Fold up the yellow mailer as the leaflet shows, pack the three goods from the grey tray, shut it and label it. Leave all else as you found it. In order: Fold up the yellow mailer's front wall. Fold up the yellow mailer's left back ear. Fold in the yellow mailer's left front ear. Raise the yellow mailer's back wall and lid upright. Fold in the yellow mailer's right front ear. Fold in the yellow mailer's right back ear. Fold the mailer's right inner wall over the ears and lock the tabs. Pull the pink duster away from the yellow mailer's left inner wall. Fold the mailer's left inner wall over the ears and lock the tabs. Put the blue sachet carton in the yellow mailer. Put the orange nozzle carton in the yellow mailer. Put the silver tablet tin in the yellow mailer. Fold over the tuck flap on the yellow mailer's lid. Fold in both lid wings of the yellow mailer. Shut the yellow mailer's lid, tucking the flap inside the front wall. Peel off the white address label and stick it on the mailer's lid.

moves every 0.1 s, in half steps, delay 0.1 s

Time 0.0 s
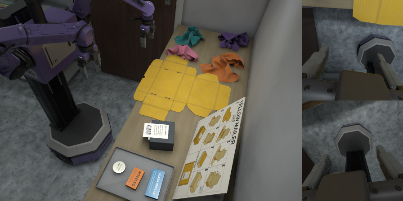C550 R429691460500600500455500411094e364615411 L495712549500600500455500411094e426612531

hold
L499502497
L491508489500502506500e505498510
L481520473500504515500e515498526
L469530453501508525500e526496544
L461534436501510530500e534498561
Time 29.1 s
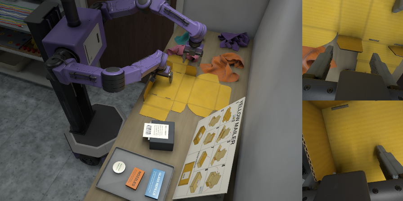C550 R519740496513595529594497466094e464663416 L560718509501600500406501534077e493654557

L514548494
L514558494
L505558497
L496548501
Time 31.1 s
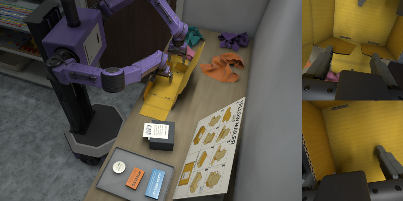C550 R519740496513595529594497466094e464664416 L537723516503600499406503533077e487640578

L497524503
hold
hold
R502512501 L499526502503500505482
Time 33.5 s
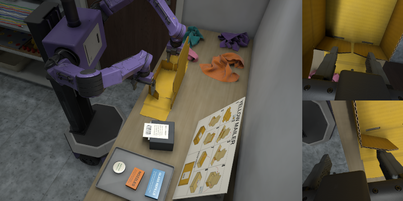C550 R494730463499600500594500467094e448649399 L536724517500600500406500533058e487640578

R505502598e544492568
R481502582
R474502557
R481502528
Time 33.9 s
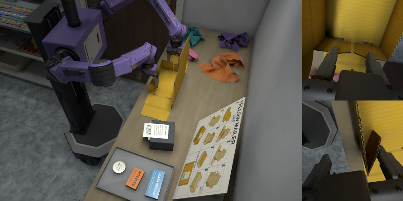C550 R496729479500600499594500466094e457648411 L536724517500600500406500533057e487640578

R495500509
R513486493
R524466482
R530440472
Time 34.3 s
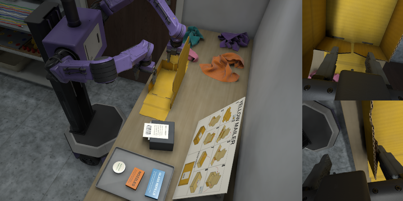C550 R494729482500600500594500466094e457646413 L536724516500600500406500534057e487640578

R527428468e475478478
R518446476
R510474486
hold
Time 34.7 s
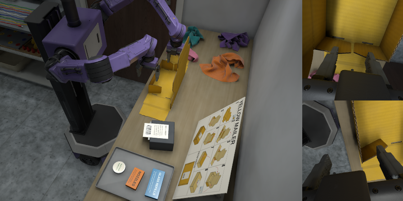C550 R498718478500600500594500466094e454643409 L536724516501600500406501534057e487640578

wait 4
R504504501
hold
hold
R510504488505514504460
R515506473513528506460
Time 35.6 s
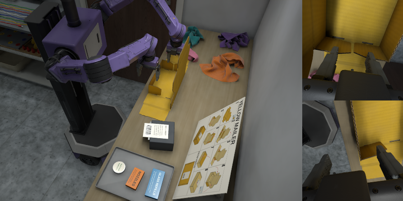C550 R498717477500600500594500467094e453643409 L536724516500600500406501534057e487640578

R522506456522546511460
R527506448527556513460
R530506442529562513460e466530441
R530506442529564513500e465532443
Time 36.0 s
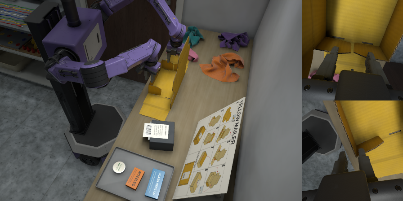C550 R501718471497599511584509447013e450645403 L536724516500600500406501534057e487640578

R531506440529564515500
R533504441531564516500
R533506441531564516500
R535506442531564514500
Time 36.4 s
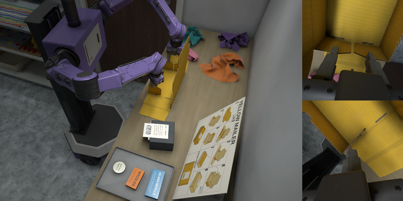C550 R505718461496595530556527422000e443650393 L536724516501600500406501534057e487640578

R535504442529564513500e459532458
R535504440529564513500
R536504438529564515500
R540506437529564515500
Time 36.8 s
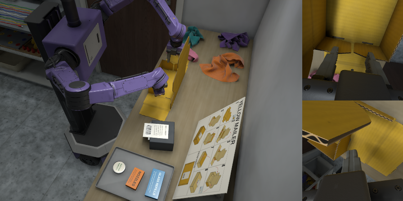C550 R512719449506587550515548414000e435656384 L536724516500600500406501534057e487640578

R551510436529562513500
R566518437527558513500
R585532442520542510500
R598542459511524505500
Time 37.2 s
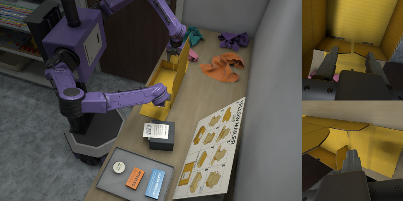C550 R519720440518579559484561423000e432659382 L536724516501600500406501534057e487640578

R590550494
R565552526e558532535
R524544545495500494500
R487534548490500486500
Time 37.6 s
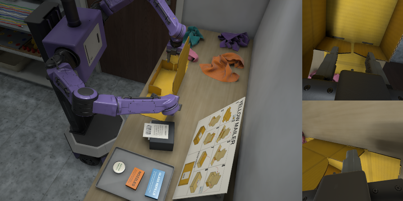C550 R533727436522576561474565428000e442664388 L536724516500600500406500534057e487640578

R458520548477502474500
R444512554464502466500
R451504571454506473500
R466502584445508487500
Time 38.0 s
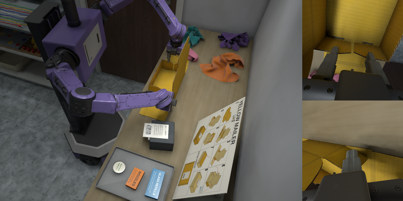C550 R527731446535580548482556419000e437655386 L536724516500600500406500534057e487640578

R489502582437514499500e570346653
R509502574434518503500e574366693
R533502569446520500500e569416691
R555500567460514494500e556460664
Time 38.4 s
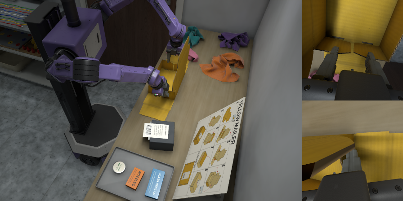C550 R524731458540590519477529407000e446635407 L536724516500600500406500534057e487640578

R561502554478508491500e542494609
R556502536488502490500e529510563
R538504514
R517500505
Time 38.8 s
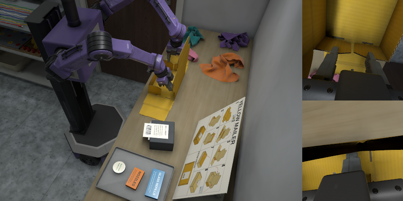C550 R533731468545589498472512405000e455631430 L536724516500600500406500534057e487640578

R491484501
R468464503
R454438498
R456422495e444448472
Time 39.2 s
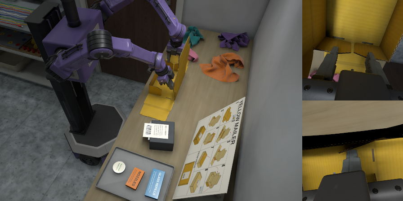C550 R531729468546589498472513405000e453629430 L536724516501600500406501533057e487640578

R473438494e458466474
Re480486483
R500496500
hold
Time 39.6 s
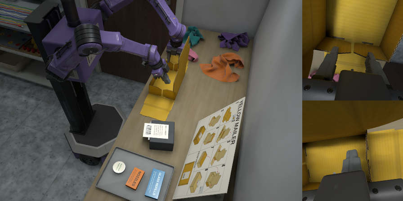C550 R525718467546589498472513405000e445622426 L536724516501600500406501533057e487640578

hold
hold
hold
hold
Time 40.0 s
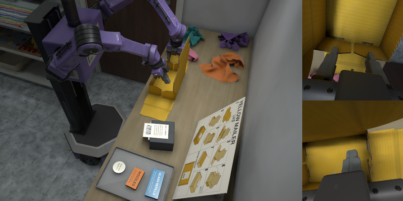C550 R525717468546589498472513405000e445622426 L536724516501600500406501533057e487640578

R492506472500500508500
R476510442501502517500
R459514403502502528500e474522408
R447514381501502536500e465532395
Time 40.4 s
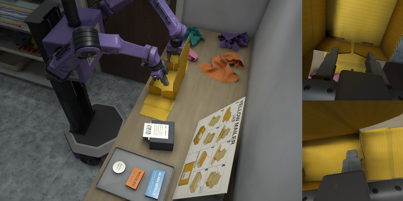C550 R522718462541591498471511405000e444622423 L536724516500600500406501533057e487640578

R440516368502502540500e460538393
R439518366502502542500e457536409
R438522368502502542500e461536423
R441530373502502540500e469536438
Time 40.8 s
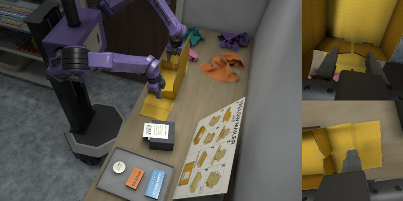C550 R510721436516599499468505405000e436630401 L536724516501600500406501533057e487640578

R455546400501502532500e484534455
R471562432500500521500
R487574467498500512500
R496576486
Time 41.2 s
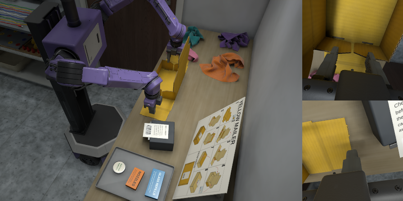C550 R503728423502600500467501406000e434634395 L536724516501600500406501533057e487640578

R503568497
R504556499
R504540499e513520498
R503526503
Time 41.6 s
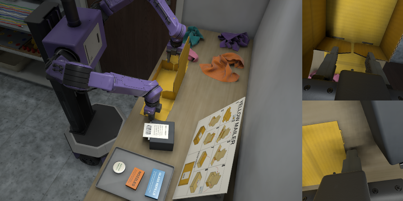C550 R503740422500600500467500406000e438638396 L536724516501600500406501533057e487640578

R506512508
R508506515
R509506518
R510504516
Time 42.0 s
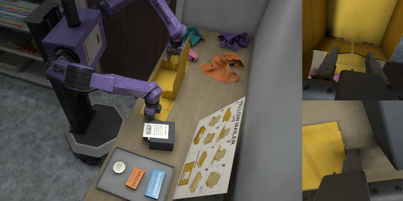C550 R503741423500600499467499406000e439640396 L536724516501600500406501533057e487641578

R508502509
R506496508
R506490508
R508484509503500499500
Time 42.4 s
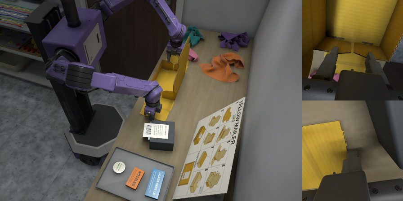C550 R503741423500600499467499406000e440639397 L536724516501600500406501533057e487640578

R508478509509500497500
R509476511516500495500
R510474514524500491500
R510474516530500490500
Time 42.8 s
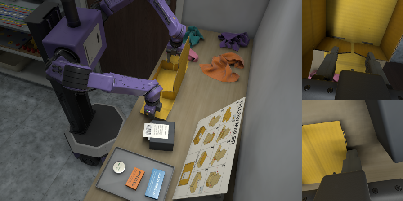C550 R504737424501600504467504406000e438639395 L536724516501600500406501533057e487640578

R511474520533500487500
R512476523535500488500
R513480527535500488500
R514484529535500488500e468542463
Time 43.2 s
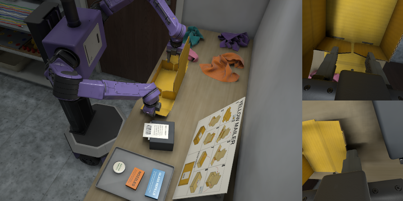C550 R504733426508597522468524408000e430643388 L536724516501600500406501533057e487640578

R517488534533500489500e478540470 L504514501
R519490541528500490500e488532479 L504506501
R517480539521500494500e495518490 L503504503
R514468536516500495500
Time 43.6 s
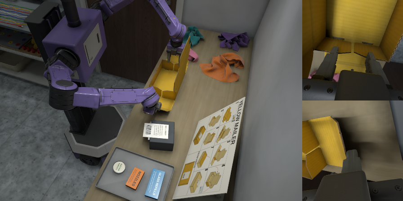C550 R507730431514591539470542414000e426649383 L536724516500600500406500533057e487640578

R509470524
hold
hold
hold
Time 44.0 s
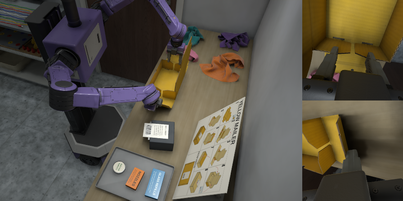C550 R508726435516588544471547417000e425649382 L536724517500600500406500533058e487640578

hold
R501502503e499510496
Re499522491
R501500503500500500540e495526488
R498494499500500500540 L500506500
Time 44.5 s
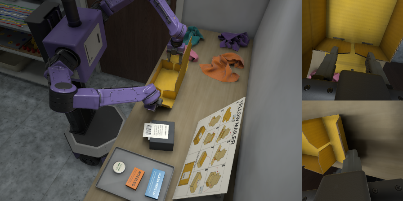C550 R508726435516588544471547417002e425652381 L536724517500600500406500533058e487640578

R496484499500500500540
R504476516500500500527
R513470538
R522472559504500499500
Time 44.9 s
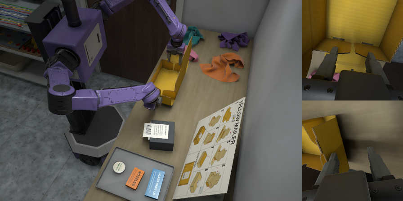C550 R508723435516588544471547417060e424652380 L536724516500600500406500533058e487640578

R525478568507500498500
R526490573509500497500
R526502573512500495500
R526516571512500495500
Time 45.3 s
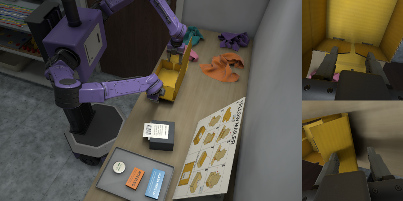C550 R512719447517586548471551419060e430649384 L536724516500600500406500534058e487640578

R525524568512500495500
R526522566501498490500 L502506501
R526514565490500484500
R527510556470502480500e541444563
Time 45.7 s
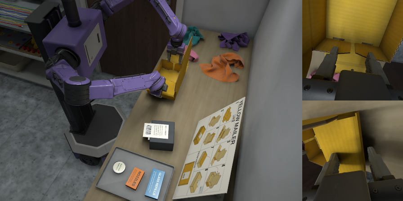C550 R516722459521583552474556421060e437649388 L536724516500600500406500534058e487640578

R524512543456504480500
R521522525443508480500
R522530511439510479500
R521538498443514476500
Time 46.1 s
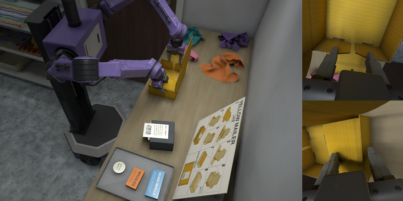C550 R520725467532590528477537410060e444637402 L536724516500600500406500534058e487640578

R523542493446514473500e520422701
R519544481450516472500e510448706
R513540473455516476500e505478680
R506526475470512482500e501496618
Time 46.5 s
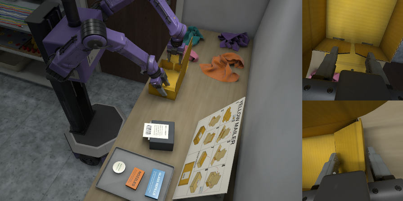C550 R524732465548588496472511404060e448622435 L536724517500600500406500533058e487640578

R503514484 L500506500
hold
hold
L500506500
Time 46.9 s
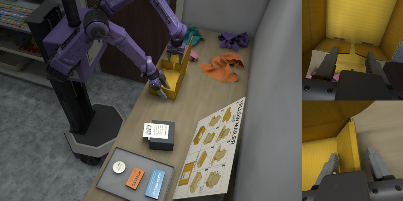C550 R524734463553584486469503405060e448622450 L536724517500600500406500533058e487640578

hold
R499502496493502502460
R498502487482502505460
R494502477472504508460
R493502477469504511490e510512507
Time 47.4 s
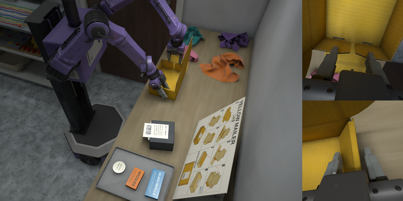C550 R524734462552584482468499405032e448622451 L536723517500600500406500533058e487640578

R493508475469504511490e516516503
R496510480476502509490
R497512482483502507490
R498510487485502508490
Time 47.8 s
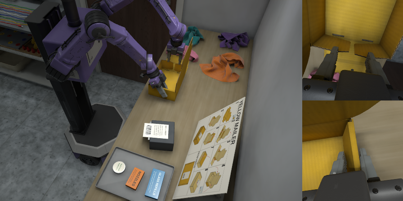C550 R523734459549583473468489406027e449623450 L536723517500600500406500533057e487640578

R500508492487502507490
R500508494490502505490
hold
R503508499492502504500
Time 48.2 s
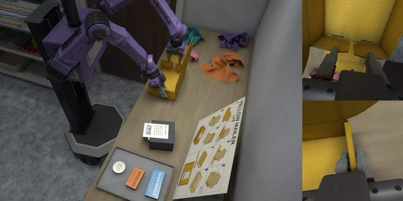C550 R523734458548583471468486406018e450623450 L536724517500600500406500534058e487640578

hold
R503508499495500503496
hold
hold
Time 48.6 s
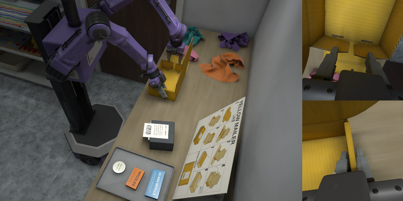C550 R522734458548583470468485407018e450623450 L536724517500600500406500534058e487640578

hold
R502514501495502503508
R503520499e515516498
R503526499e519520491
R504530499499500502508e521520488
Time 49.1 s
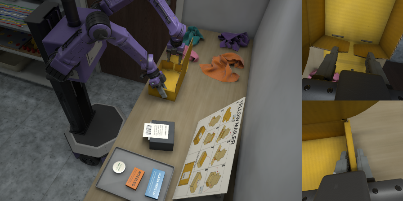C550 R522734458547582469467483407020e450624450 L536724517500600500406500533057e487640578

R504532499e518520497 Le503508505
R504528499497500503508e514518502
R504528499
R504524499
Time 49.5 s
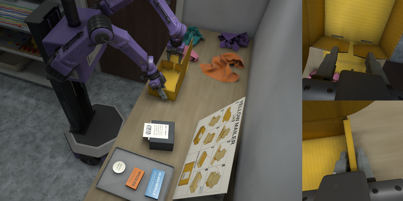C550 R523736458547583469468484407021e452626448 L536724517500600500406500534058e487641578

R504524499
hold
hold
hold
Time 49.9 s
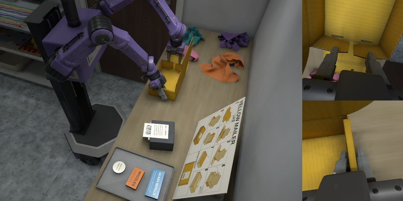C550 R523737458546583469468484407021e453626447 L536724517501600500406501534057e487641578

hold
hold
R506516502506500495492 L504496499499500502493
R507512504515502492500 L507482504
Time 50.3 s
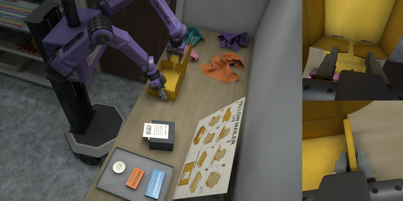C550 R523737458546583470467484407021e452626447 L536723517500600500406500534057e487641578

R506506506524500491500 L513458525500494500500
R506500506520500489500 L521440546500486500493
R505500506513498493494 L525452560500464500500
R504500501 L525480560500444500493
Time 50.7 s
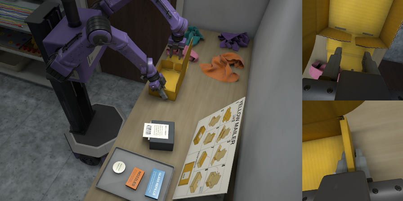C550 R523737459550584481466498406014e451625444 L538716522500600500404500529043e485639581

R502500488501498498495 L521506548502428501500
R502500473499496497495 L513516531500422500493e494488498
R502500454499494497500e497496470 L507518513500420500500e497488489
R503502444501492498500 L499518502500418500493e497486482
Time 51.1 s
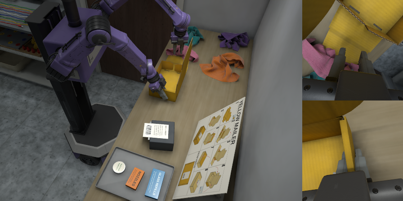C550 R524737456551584483468500405013e450624442 L542717530500600500402500480029e482635583

R501502435501492498500 L497518497500418500500e498484474
R501502437500492500500 L497520497500416500493e496484472
R503500444499492497500 L499520504500418500500e495484475
R505502456499494497500 L502520513500418500494e493486481
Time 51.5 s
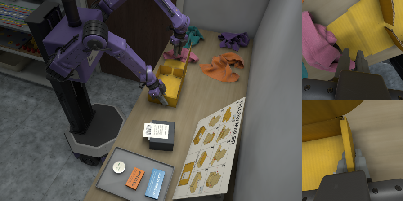C550 R523737446551585485472500404013e449623435 L541720530500600500420500440015e482633580

R504506472 L506520529500422500500
R505512485 L512518543500426500497
L513516546500436500500
L513514538500448500497
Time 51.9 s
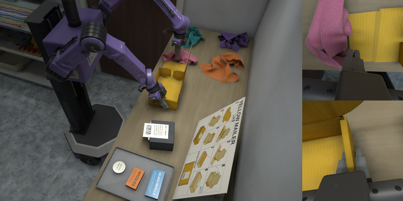C550 R524737442552584486474500403013e448623431 L542723535500600500456500410002e481631577

L511510520499468502500
hold
L502502501
L501502498502500501500
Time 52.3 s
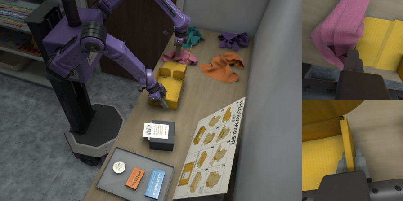C550 R524737442552585486474500403013e448623431 L543724539500600499474499403000e480630577

hold
hold
L496504486
R505512497 L489508476
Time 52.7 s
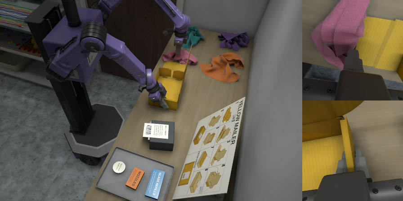C550 R524737442552585486474500403013e448623431 L543724539500600500474500403000e480630577

L480518462
L477532459
L482554469
L490570484e520526489
